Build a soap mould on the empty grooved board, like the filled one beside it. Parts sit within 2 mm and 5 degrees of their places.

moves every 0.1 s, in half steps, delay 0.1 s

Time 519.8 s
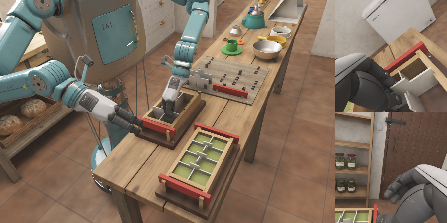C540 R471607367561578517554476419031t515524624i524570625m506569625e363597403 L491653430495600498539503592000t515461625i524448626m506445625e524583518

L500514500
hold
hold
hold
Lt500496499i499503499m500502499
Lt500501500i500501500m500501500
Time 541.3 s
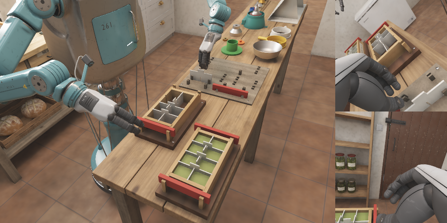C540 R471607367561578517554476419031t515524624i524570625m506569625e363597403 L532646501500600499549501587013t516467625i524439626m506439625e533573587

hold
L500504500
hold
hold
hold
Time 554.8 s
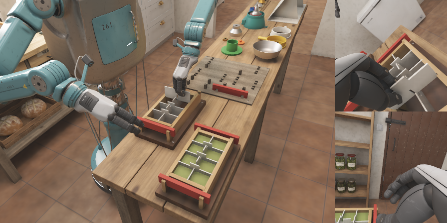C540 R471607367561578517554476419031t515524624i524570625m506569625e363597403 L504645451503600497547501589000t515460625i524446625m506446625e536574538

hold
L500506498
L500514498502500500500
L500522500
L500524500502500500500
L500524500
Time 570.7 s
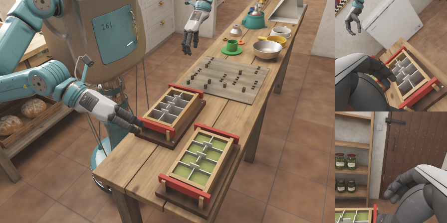C540 R471607367561578517554476419031t515524624i524570625m506569625e363597403 L515616483498600497547504588055t515488625i524418625m507418625e538561575

hold
hold
hold
hold
hold
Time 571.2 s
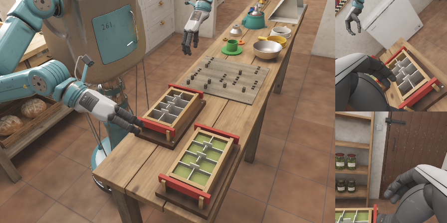C540 R471607367561578517554476419031t515524624i524570625m506569625e363597403 L515616483498600497547504588055t515488625i524418625m507418625e538561575

done
